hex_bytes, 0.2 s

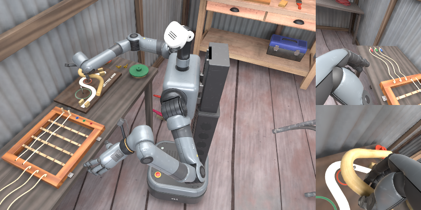R -440 954 1182, 1 100 0, 1 0 100, 19, tips 18 29 123, 25 65 125, 6 64 124, -14 43 56. L -232 801 496, -63 63 46, 50 -12 86, 96, tips 17 13 122, 29 -106 123, 6 -107 125, -18 -107 121. Base. Camera 1077, 1 72 69, 100 -1 0

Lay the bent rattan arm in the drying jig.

8818348037F47E49C8F38800800800800800800800800800800800800800800800800800800000800800800800800800800800800800800800800800800
